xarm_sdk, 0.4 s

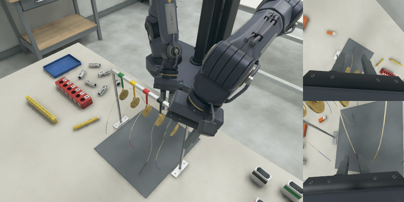R 359 106 988, 47 33 -82, 15 -94 -30, 24. L 577 311 1203, 25 -21 -94, 42 -85 30, 42. Base. Camera 845 476 1654, -51 -47 -72, -68 73 0
right.set_servo_cartesian([359.2, 106.1, 987.7, -160.0, -29.7, -1.2])
right.set_gripper_position(185)
left.set_servo_cartesian([576.9, 311.3, 1203.5, 162.2, -7.4, 28.8])
left.set_gripper_position(327)
base.move(0.0, 0.0, 0.0)

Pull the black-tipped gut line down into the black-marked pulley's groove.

right.set_servo_cartesian([355.7, 105.9, 992.0, -160.0, -29.7, -1.2])
left.set_servo_cartesian([576.8, 311.4, 1203.5, 162.2, -7.4, 28.8])
